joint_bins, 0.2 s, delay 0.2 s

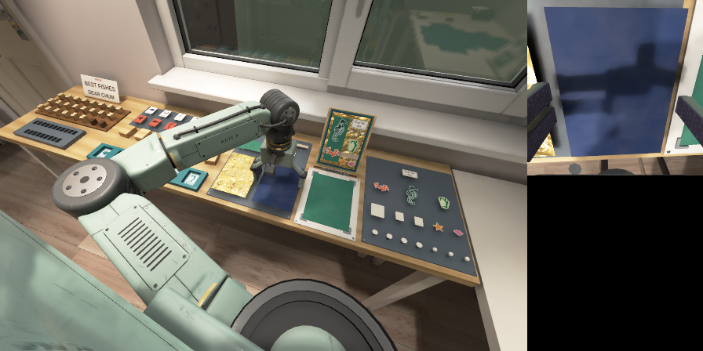R joints -87 92 86 118 -96 -90 -40, 608 185 25, 1 -5 -100, 14 -99 6, 120. Torso joints 576. Base. Camera 224 36 546, 56 30 -77, 46 -89 0

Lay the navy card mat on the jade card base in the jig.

128 126 130 128 131 129 128 255 128 128 128 128
